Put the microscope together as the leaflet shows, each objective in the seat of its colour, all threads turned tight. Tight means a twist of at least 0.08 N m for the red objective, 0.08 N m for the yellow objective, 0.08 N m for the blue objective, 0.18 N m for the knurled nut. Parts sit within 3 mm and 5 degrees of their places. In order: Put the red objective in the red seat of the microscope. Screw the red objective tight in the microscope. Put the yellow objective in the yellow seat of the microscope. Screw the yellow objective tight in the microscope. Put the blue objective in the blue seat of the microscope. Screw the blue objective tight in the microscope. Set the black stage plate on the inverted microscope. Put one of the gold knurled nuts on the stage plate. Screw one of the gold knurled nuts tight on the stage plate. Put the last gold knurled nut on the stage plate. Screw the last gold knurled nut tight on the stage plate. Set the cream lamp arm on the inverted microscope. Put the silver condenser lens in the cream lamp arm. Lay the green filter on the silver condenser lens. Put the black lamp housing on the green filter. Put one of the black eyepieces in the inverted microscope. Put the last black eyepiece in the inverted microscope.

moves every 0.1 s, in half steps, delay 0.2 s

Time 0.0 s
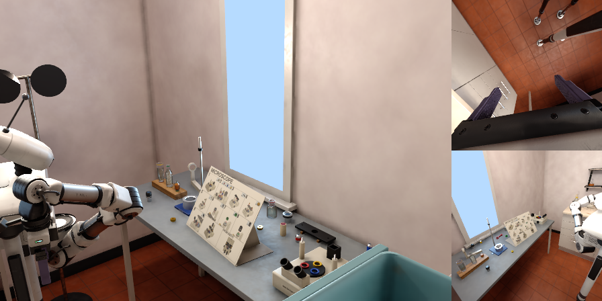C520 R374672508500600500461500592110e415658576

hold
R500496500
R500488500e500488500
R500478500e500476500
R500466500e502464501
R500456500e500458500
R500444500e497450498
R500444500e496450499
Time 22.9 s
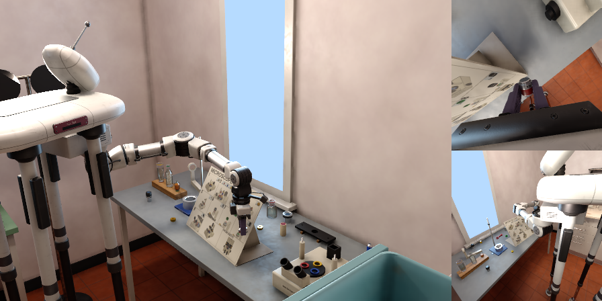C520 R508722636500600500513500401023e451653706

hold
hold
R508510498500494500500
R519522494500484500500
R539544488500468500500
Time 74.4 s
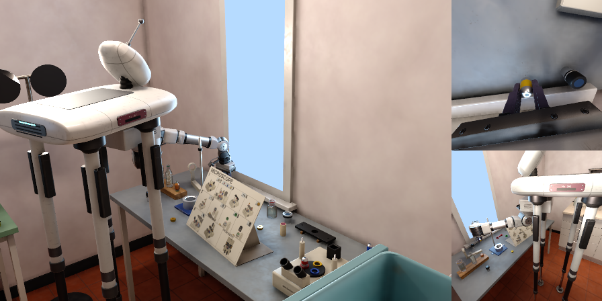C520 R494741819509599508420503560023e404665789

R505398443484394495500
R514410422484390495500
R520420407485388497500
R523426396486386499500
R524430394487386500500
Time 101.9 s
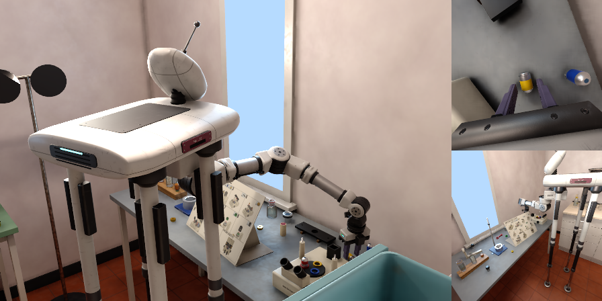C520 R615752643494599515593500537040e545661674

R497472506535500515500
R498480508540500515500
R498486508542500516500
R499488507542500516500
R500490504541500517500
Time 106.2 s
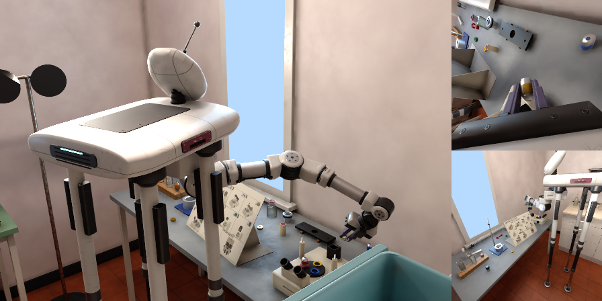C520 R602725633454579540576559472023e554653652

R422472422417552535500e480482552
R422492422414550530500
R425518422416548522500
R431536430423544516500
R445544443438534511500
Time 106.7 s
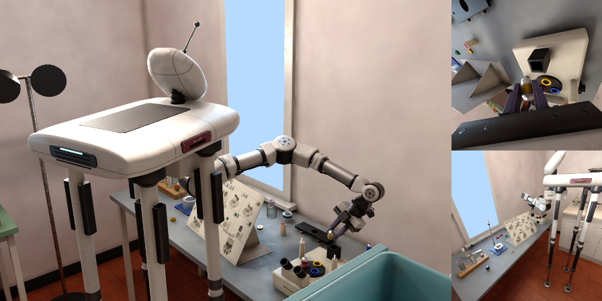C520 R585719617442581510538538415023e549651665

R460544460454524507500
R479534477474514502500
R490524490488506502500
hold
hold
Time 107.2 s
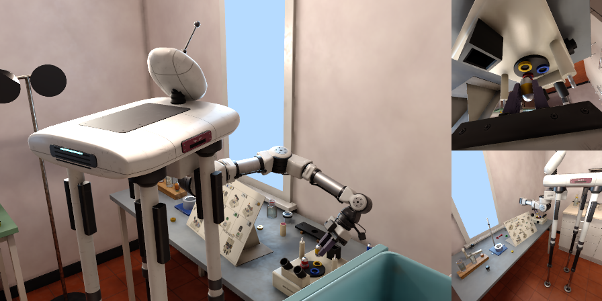C520 R574728606436577491515501401023e547662671

hold
R500504500502500499500
R500508500501500497500
R500514500501500497500
R499518503500500496500
R499522503502500495500
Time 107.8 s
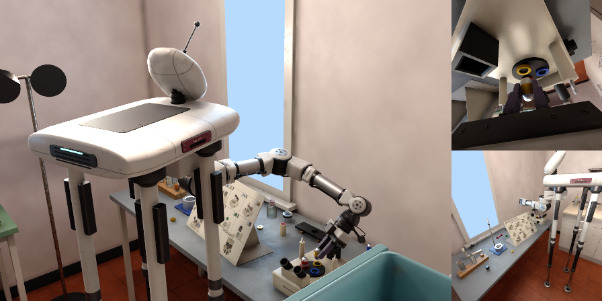C520 R574730606437577491515500401023e547663671

R499522503
R500518500
R501512497
R500508500
hold
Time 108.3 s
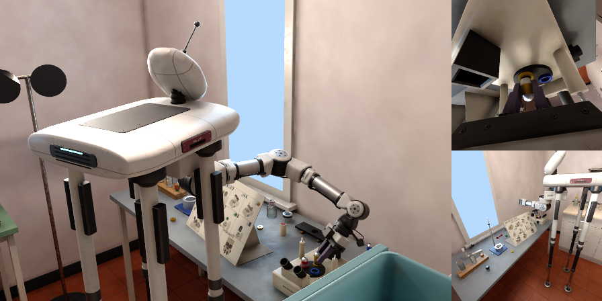C520 R574735606439579491515500401023e546665671

R498504501
hold
hold
R500502500
R500502500500500500510
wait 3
R502500499502500499500
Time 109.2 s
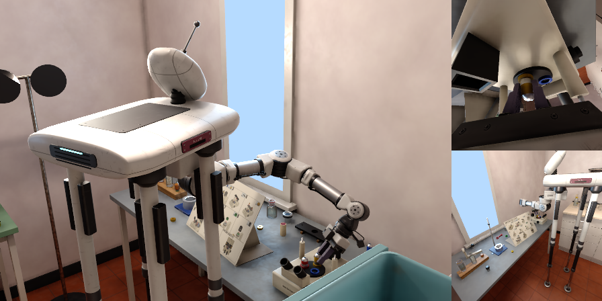C520 R574735606439579491515500401033e547665671

R502500499502500495500
R500500500501500493500
R498500501501500486500
R498500501504500478500
R500500500504500469500
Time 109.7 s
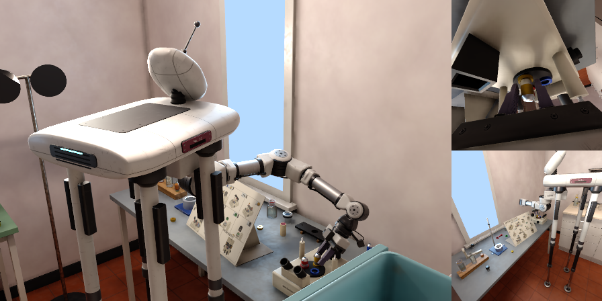C520 R574736606442581492515500401033e546664673

R500500500505500463500
R500502500506500460500
R500500500506500460500
R500500500506500460500
R500500500506500460500
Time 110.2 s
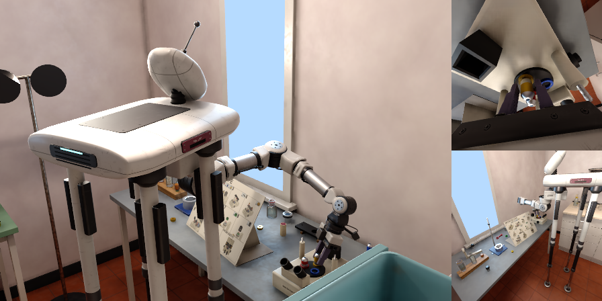C520 R574736606468595496515501401033e541654680

R500500500504500466500
R500498500504500473500
R500498500501500481500
R500498500502494487500
R501500502502462495500
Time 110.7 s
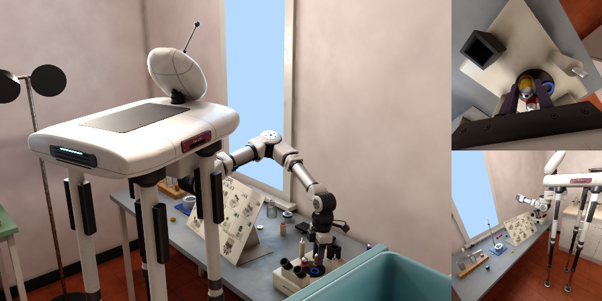C520 R574736606496600500515500401033e538647683

R502500499501426497500
R502500499500406500500
R500500500500402500500
R500500500500400500500
R499500498499400498500
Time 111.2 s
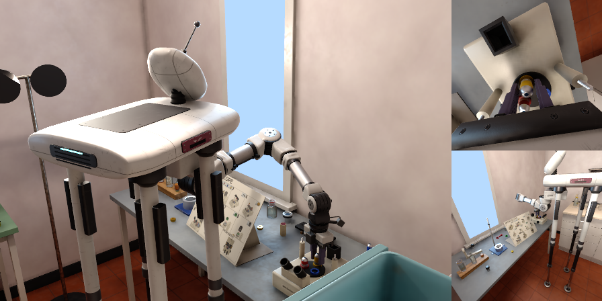C520 R575736606500600501560500420033e538645682

R500500500500400500500
R498500501498406501486
R500500500498438501500
R500500500500474500500
hold
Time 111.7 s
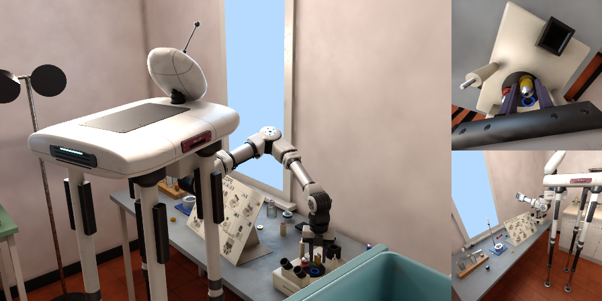C520 R574736606500600500600500494033e538643682

hold
hold
R500500500500508500500
R500500500500548500494
R500500500500592500500
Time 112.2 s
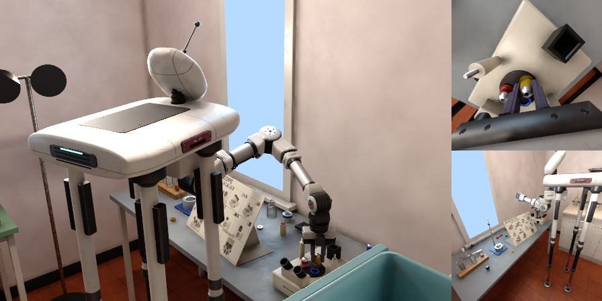C520 R574736606500600500600500496023e538643682

R500500500500618500500
R500500500500624500500
R500500500500626500500
R500500500500626500500
R500500500502626499500
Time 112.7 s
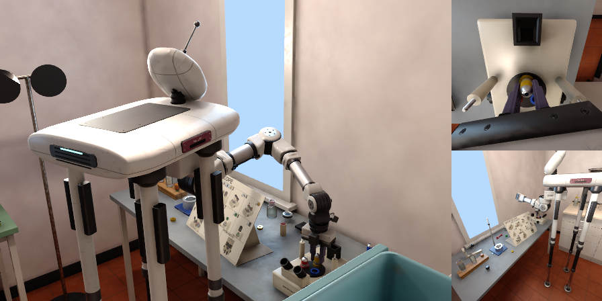C520 R574736606500600500555500416023e537645683

R500500500502624499500
R500500500500624500500
R500500500501626502500
R499500498503626501500
R499500498502626499500
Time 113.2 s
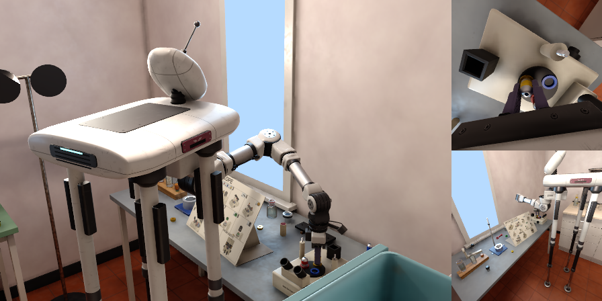C520 R574736606500600500462500407023e537647684

R499500498500624500500
R499500498500624500500
R499500498500626500500
R499500498501626502500
R499500498501626502500
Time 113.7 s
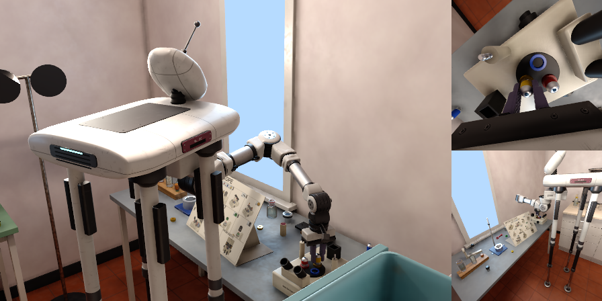C520 R574736607501600500401501489023e537649684

R498500496502626499500
R498500496500626500500
R498500496500624500500
R499500498501624502500
R497500499501626502500
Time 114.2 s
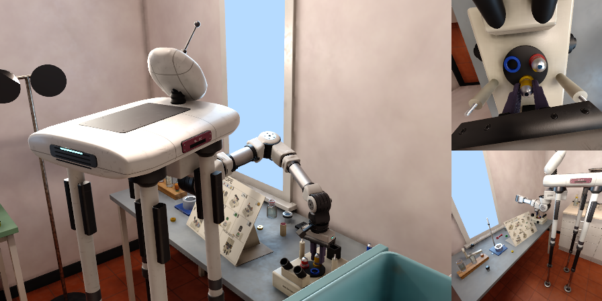C520 R575736606501600500444500583023e537650684

R497500499501626502500
R497500499500626500500
R497500499500624500500
R497500499503618501500
R497500499503578501500
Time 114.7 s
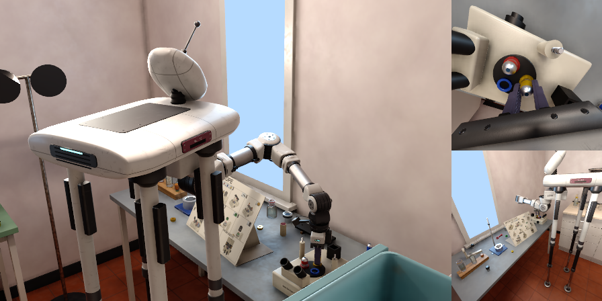C520 R575736606501600500547500588023e537651685

hold
R497500499500506500500
hold
hold
R497500499500498500510
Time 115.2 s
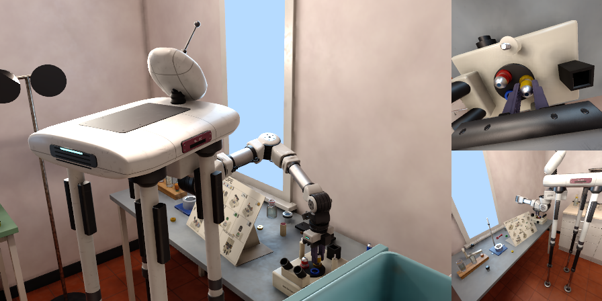C520 R575736606500600500581500559023e537651685

hold
hold
hold
R500500500500474500500
R501500502500428500500
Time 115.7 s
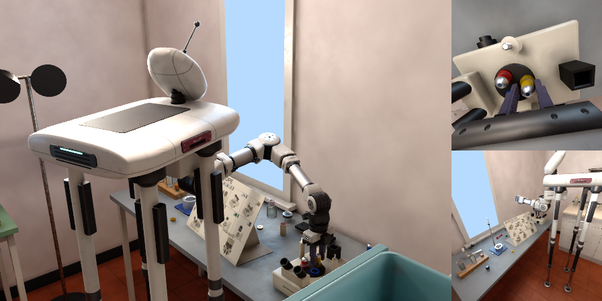C520 R574736606500600500580500560033e537651685

R500500500500390500500
R500500500500374500500
R500500500500372500500
R500500500500372500500
R500500500499372498500
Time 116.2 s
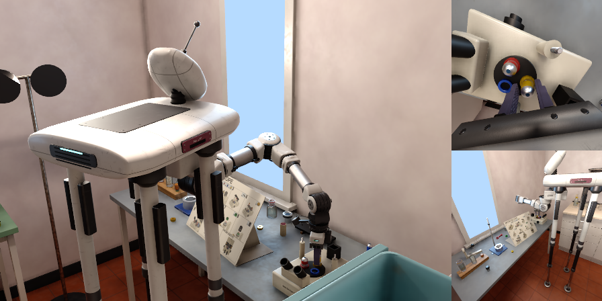C520 R574736606500600501508499600033e537650684

R500500500499372498500
R501500502499374498500
R500500500498374501500
R500500500498372501500
R500500500500372500500
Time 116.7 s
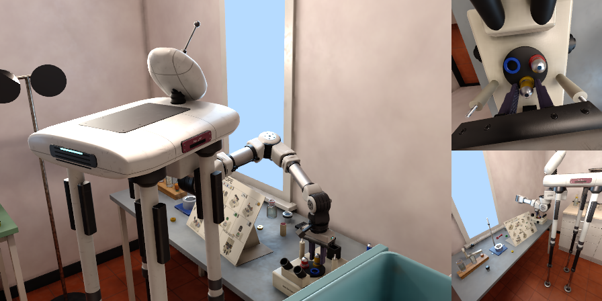C520 R574736606500600500410500543033e537650684

R500500500500374500500
R500500500499374498500
R500500500499372498500e499488498
R500498500500372500500
R500498500500372500500
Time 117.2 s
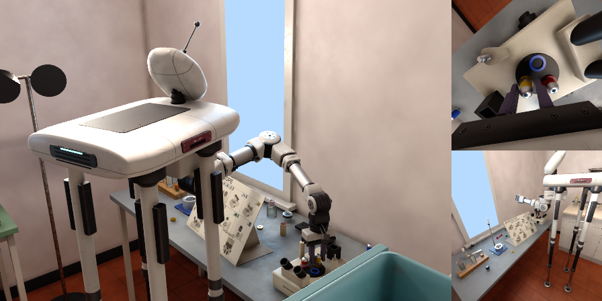C520 R574736606501600500420501439033e537648684

R500500500500374500500
R500502500499374498500
R500500500499374498500
R500500500499372498500
R500500500498372501500
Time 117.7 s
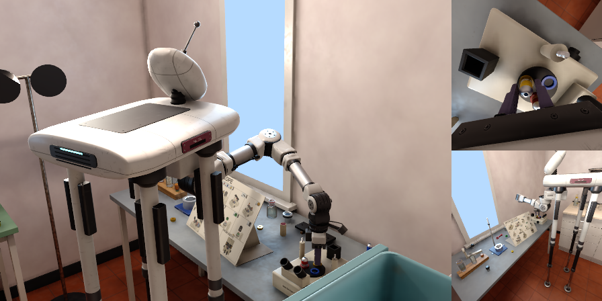C520 R574736606501600501517501401033e537646683

R500500500498372501500
R500500500500374500500
R500500500500374500500
R500500500500374500500
R500500500500398500486
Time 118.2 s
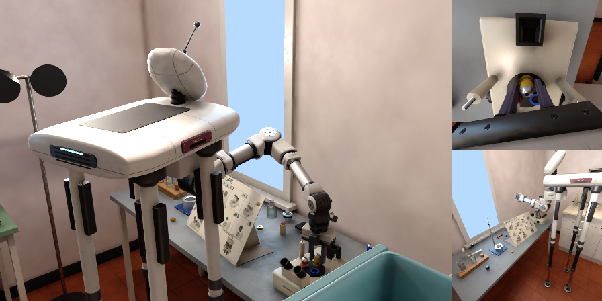C520 R574736606500600500595500470033e538644682

R500500500500444500500
hold
hold
hold
hold
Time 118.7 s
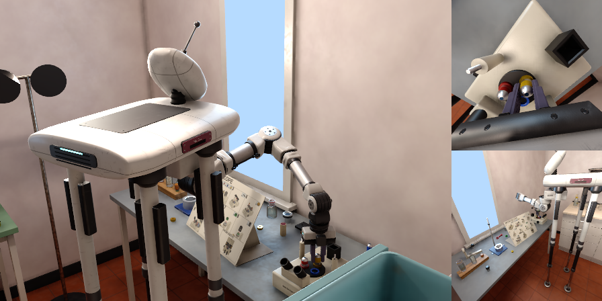C520 R574736606500600500600500505023e538643682

R500500500500528500494
R500500500500574500500
R500500500500610500500
R500500500500624500500
R500500500500626500500
R500500500502628499500
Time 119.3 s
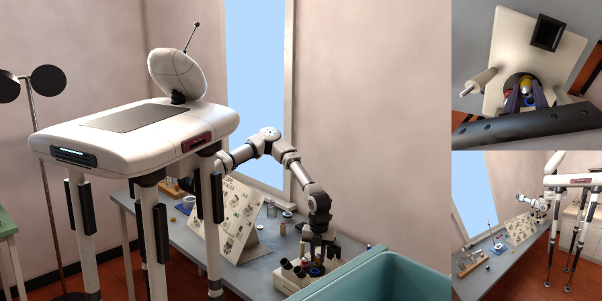C520 R574736606500600500583500445023e537645682

R500500500502628499500
R499500498500628500500
R499500498501626502500
R499500498501626502500
R499500498500628500500
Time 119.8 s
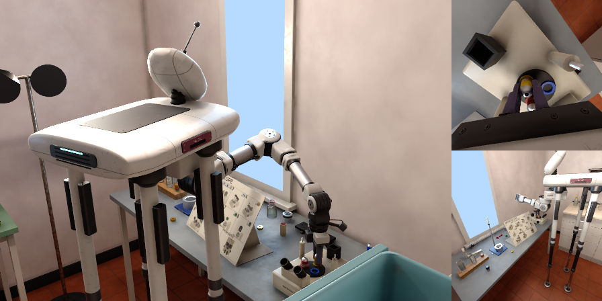C520 R574736606500600500489500401023e537647683

R499500498500628500500
R499500498500628500500
R499500498502626499500
R499500498502628499500
R499500498502628499500
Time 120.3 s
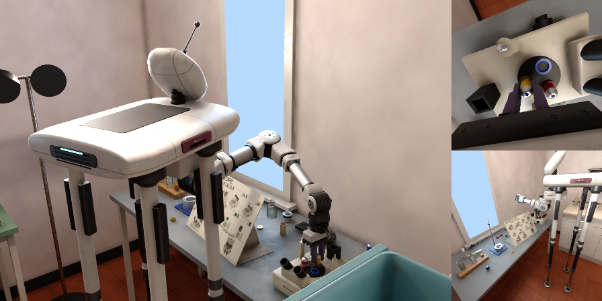C520 R574736606501600500403501474023e537649684

R499500498500628500500
R499500498501626502500
R499500498503626501500
R499500498502628499500
R499500498500628500500
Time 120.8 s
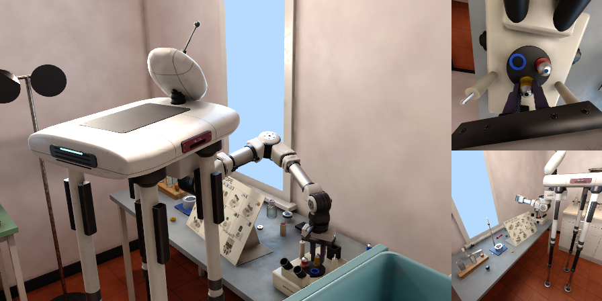C520 R575736606501600501433500574023e537650684

R499500498501628502500
R499498498501628502500
R499498498500628500500
R499498498500626500500
R499498498501626502500
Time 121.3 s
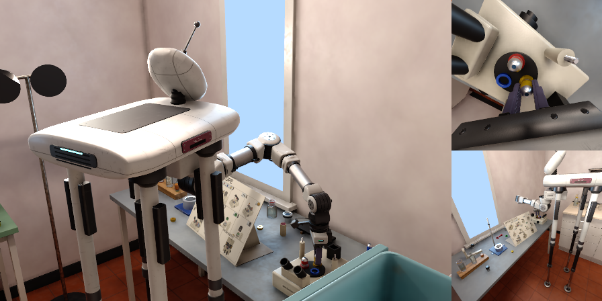C520 R575736606501600500526500597023e537651685

R499498498500602500500
R499498498502556499500
hold
hold
R499498498500498500510
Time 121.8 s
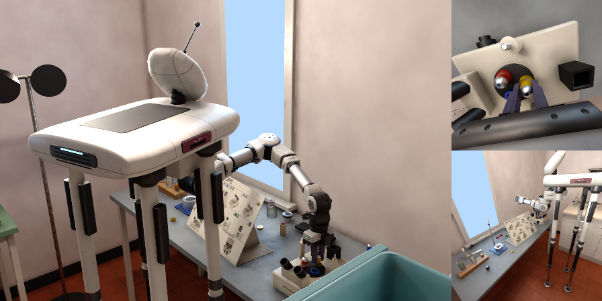C520 R575736606500600500581500559023e537651685

hold
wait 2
R499498498500500500500
hold
R499502503500492500500
R499502503500450500500
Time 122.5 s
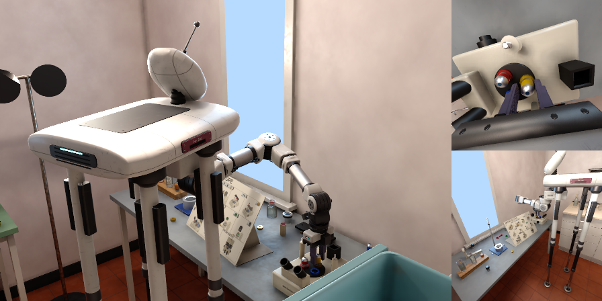C520 R574736606500600500581500559033e537651684

R500500500500406500500
R500500500500380500500
R500500500500374500500
R500500500499372498500
R500500500499372498500
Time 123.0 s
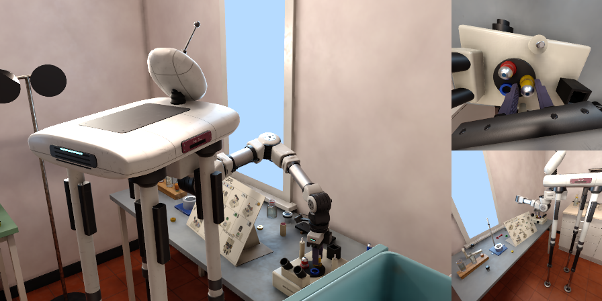C520 R574736606500600501519499598033e537651684

R500500500500372500500
R500500500498372501500
R500500500497374499500
R500500500499374498500
R500500500500374500500
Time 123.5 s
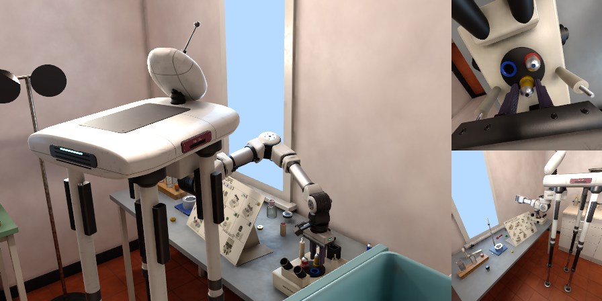C520 R574736606500600500421500562033e537650684

R500500500500372500500
R501500502500372500500
R500498500500372500500
R500498500499374498500
R500500500499374498500e499486498
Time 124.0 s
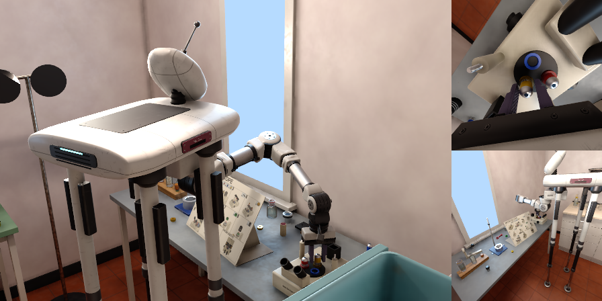C520 R574736606500600501405500468033e537649684

R500500500499374498500
R500500500498372501500
R500500500498372501500
R500500500500372500500
R500500500500374500500
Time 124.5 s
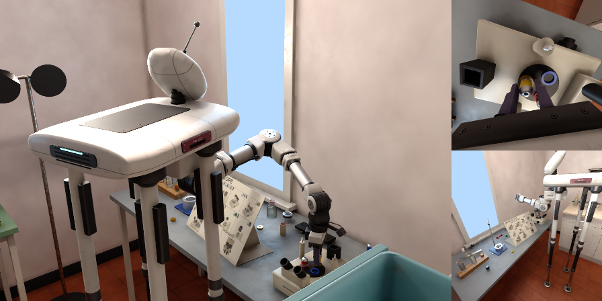C520 R574736606500600500485500401033e537647683

R500500500499374498500
R500500500499372498500
R500500500500372500500
R500500500500374500500
R500500500500382500486
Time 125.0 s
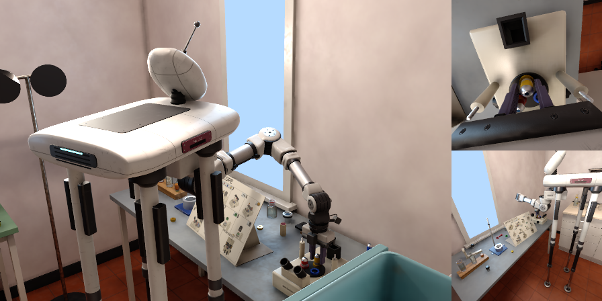C520 R574736606500600500587500451033e537644682

R500500500500422500500
R500500500500466500500
hold
hold
hold
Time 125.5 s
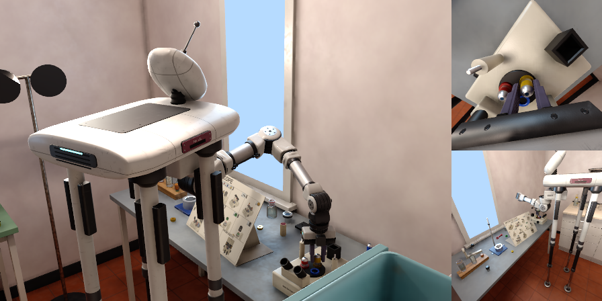C520 R574736606500600501600500505023e538643682

R499500498500508500494
R499500498500548500500
R499500498500594500500
R499500498500622500500
R499500498500628500500
R499500498501628502500
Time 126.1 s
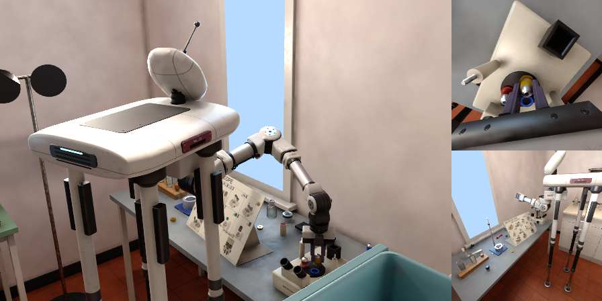C520 R574736606501600501594500465023e538644682

R499500498501628502500
R499500498500630500500
R499500498500630500500
R499500498500630500500
R499500498500628500500
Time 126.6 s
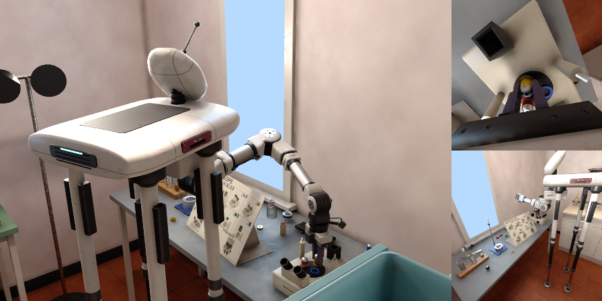C520 R574736606501600500511500401023e537647683

R499500498501628502500
R499500498503628501500
R499500498502628499500
R499500498500630500500
R499500498500630500500
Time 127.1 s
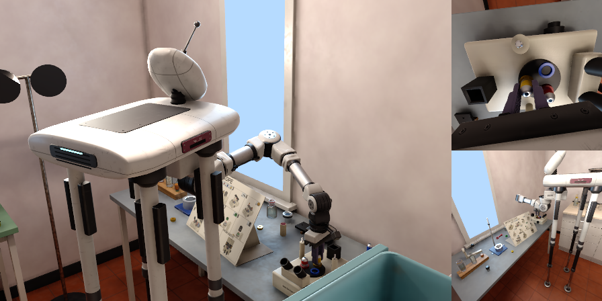C520 R574736606500600501411501454023e537648684

R499500498500628500500
R499500498500628500500
R499500498501628502500
R499500498503630501500
R499500498502630499500
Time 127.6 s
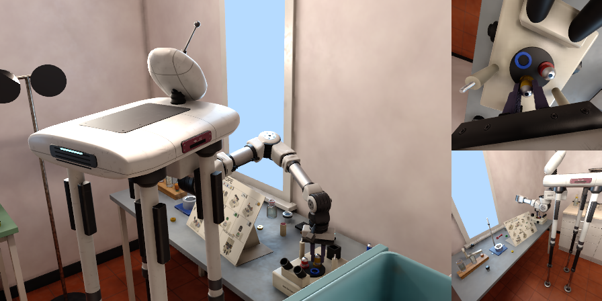C520 R575736606500600500418500558023e537650684

R499500498500630500500
R499500498501628502500
R499500498501628502500
R499500498500628500500
R499500498500628500500
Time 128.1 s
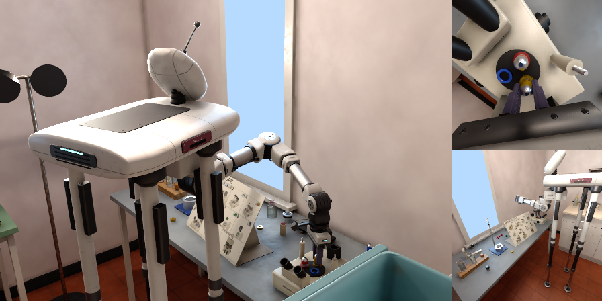C520 R575736606500600500514500599023e537650684

R499500498500620500500
R499500498500580500500
hold
hold
hold
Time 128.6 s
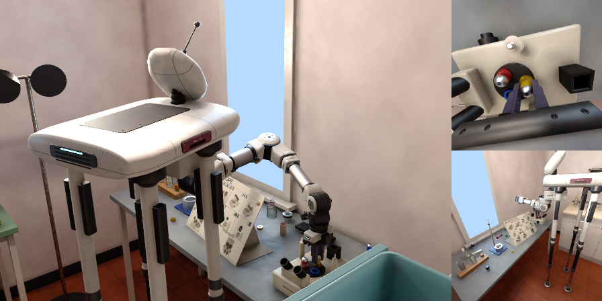C520 R575736606500600500580500560023e537651685

R499500498500500500510
hold
hold
hold
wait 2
R500500500500474500500
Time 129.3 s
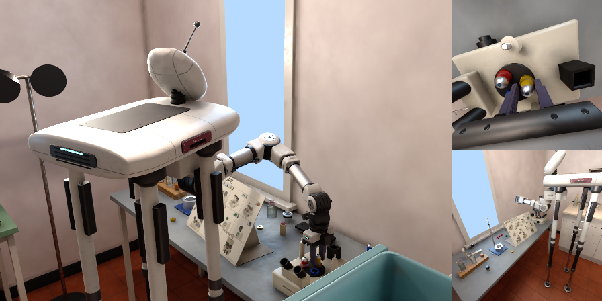C520 R574736606500600500581500559033e537651685

R500500500500432500500
R500500500500396500500
R500500500500382500500
R500500500500380500500
R500500500500380500500
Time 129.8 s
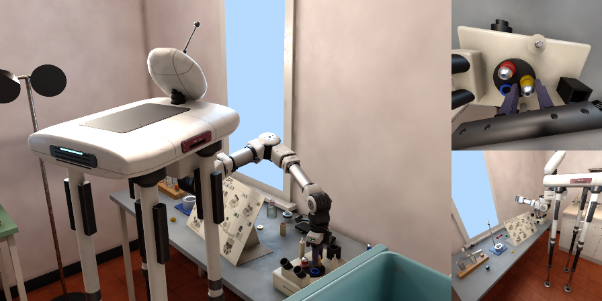C520 R574736606501600500523500597033e537651684

R501500502500380500500
R501500502500380500500
R500500500499378498500
R500500500499378498500
R500498500499380498500
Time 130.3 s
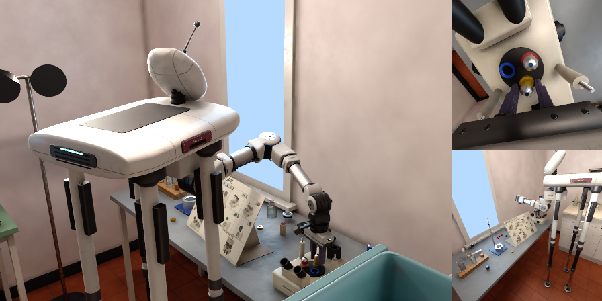C520 R574736606500600501435500576033e537650684

R500498500498380501500
R500500500498380501500
R500500500500380500500
R500500500500380500500
R500500500499380498500
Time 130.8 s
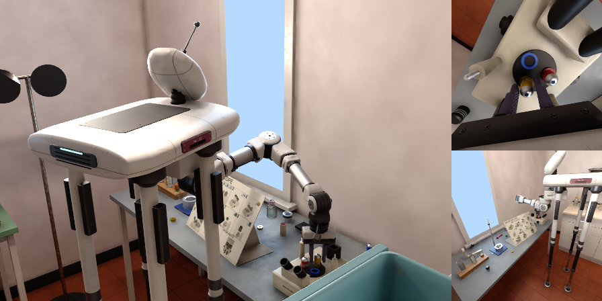C520 R574736606500600501404500473033e537649684

R501500502499404498481
R500500500500448500500
hold
hold
hold
